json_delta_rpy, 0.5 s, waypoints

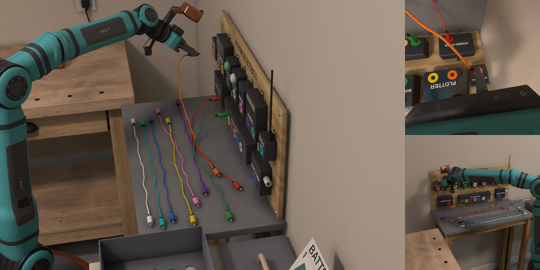R 573 567 225, 69 31 -65, -41 91 0, 13. Camera 698 -1391 1088, -4 85 -52, 100 3 -3

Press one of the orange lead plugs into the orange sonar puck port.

{"arm": {"position": {"x": 26.2, "y": 34.2, "z": -12.0}, "rotation": {"roll": 2.5, "pitch": -5.3, "yaw": -12.4}, "grip": 0.00}}
